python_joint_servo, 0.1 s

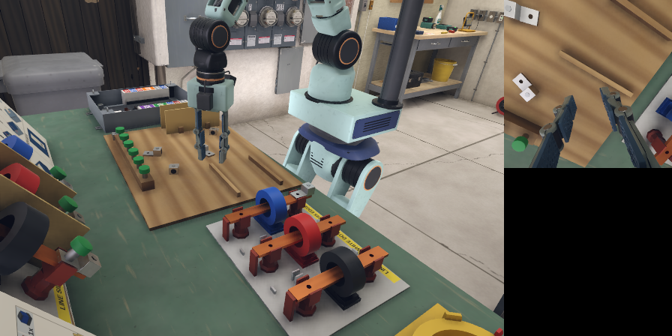R joints 5 26 11 116 -7 39 -32, 456 36 101, -1 1 -100, -68 73 1, 42. Torso joints 412. Base. Camera 816 727 491, -50 -72 -48, -83 55 5
arm.servo_j([0.082, 0.459, 0.193, 2.025, -0.124, 0.679, -0.559])
arm.gripper.move(0.042)
torso.move(0.412)
base.move(0.000, 0.000, 0.000)

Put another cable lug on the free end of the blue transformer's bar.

arm.servo_j([0.208, 0.550, 0.217, 1.925, -0.178, 0.684, -0.823])
